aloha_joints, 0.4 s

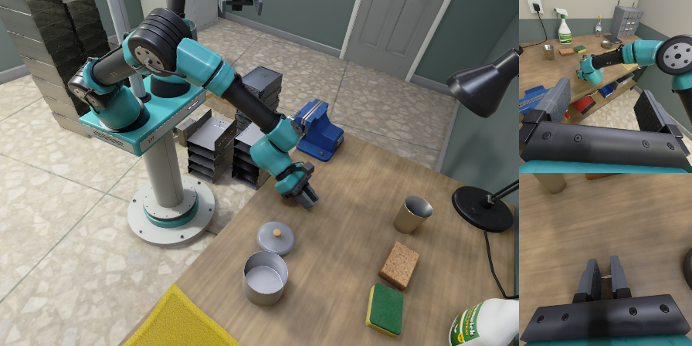R joints -2 50 82 58 -24 113, 825 -245 27, 83 -13 -54, -16 -99 0, 17. L joints -28 -2 118 81 17 78, 446 20 399, 61 -76 -22, -78 -63 3, 94. Camera 861 -779 665, -24 64 -73, 90 43 8
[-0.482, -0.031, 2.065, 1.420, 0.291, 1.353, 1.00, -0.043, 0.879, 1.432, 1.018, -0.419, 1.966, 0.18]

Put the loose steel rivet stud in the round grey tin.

[-0.482, -0.031, 2.065, 1.420, 0.291, 1.353, 1.00, 0.035, 0.785, 1.338, 1.641, -0.365, 1.343, 0.00]
